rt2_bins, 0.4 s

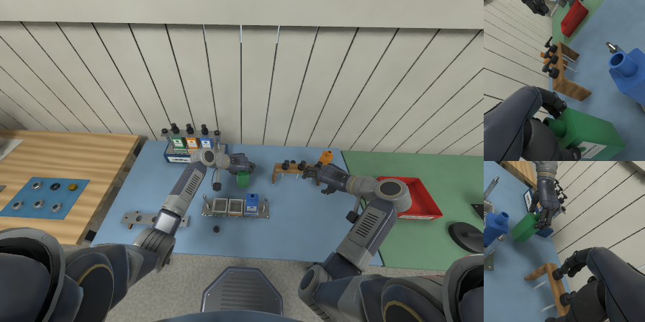R 450 -252 227, 33 11 -94, 58 76 29, 70, tips 15 4 124, 24 89 125, 7 89 125, -10 40 66, -21 39 59. L 543 24 143, 32 -9 -94, -17 97 -15, 47, tips 15 -16 124, 24 -77 125, 6 -78 125, -10 -43 56, -22 -41 52. Base. Camera 108 3 798, 60 3 -80, 5 -100 0

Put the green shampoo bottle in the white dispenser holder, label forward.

0 128 128 128 128 128 128 67 128 128 128 128 128 128 128 128 128 128 128 128 128 128 128 112 141 135 128 127 184 170 128 128 128 128 128 128 128 128 128 128 128 128 128 128 128 128 128 128
